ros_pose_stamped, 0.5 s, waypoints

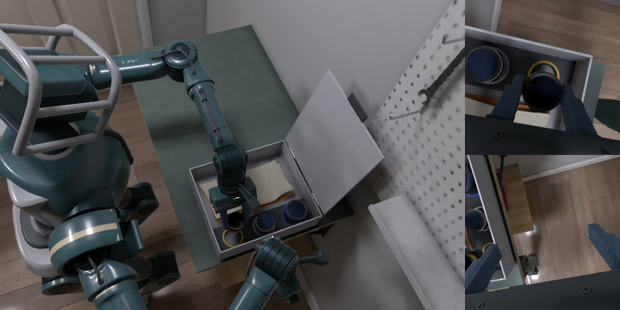R 406 -387 206, 26 1 -97, 0 -100 -1, 110. L 372 -206 107, -1 -41 -91, -100 0 1, 45. Base. Camera 164 -510 1119, 24 42 -87, 93 -36 7
right_pose: {position: {x: 0.4063, y: -0.3866, z: 0.2061}, orientation: {x: -0.992, y: 0.003, z: -0.130, w: 0.004}}
right_gripper: {position: 0.1100}
left_pose: {position: {x: 0.3722, y: -0.2065, z: 0.1068}, orientation: {x: 0.691, y: -0.693, z: 0.145, w: 0.149}}
left_gripper: {position: 0.0451}
base: {forward: 0.0000, left: 0.0000, turn_left: 0.000}

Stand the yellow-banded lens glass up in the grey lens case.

right_pose: {position: {x: 0.4064, y: -0.3863, z: 0.2066}, orientation: {x: -0.991, y: 0.002, z: -0.130, w: 0.004}}
left_pose: {position: {x: 0.3654, y: -0.2246, z: 0.0737}, orientation: {x: 0.691, y: -0.692, z: 0.147, w: 0.150}}
left_gripper: {position: 0.0334}
